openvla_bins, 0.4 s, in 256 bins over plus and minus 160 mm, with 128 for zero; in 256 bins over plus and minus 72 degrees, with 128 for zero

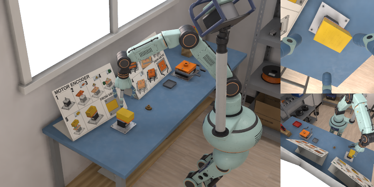R -95 30 2164, -3 81 58, 82 36 -45, 90, tips 0 -53 147, 46 26 147, -46 26 147. Base. Camera 1479, 1 -81 -58

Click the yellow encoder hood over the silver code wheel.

done
